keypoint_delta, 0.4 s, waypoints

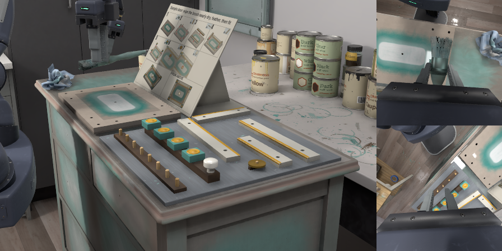R -197 243 1111, 0 100 0, 25 0 97, 26. L -270 349 1575, -26 95 -16, -52 0 85, 40. Base. Camera 480, 0 35 94, 100 1 0

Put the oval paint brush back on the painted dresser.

R500500500 L443538575466480466458480483
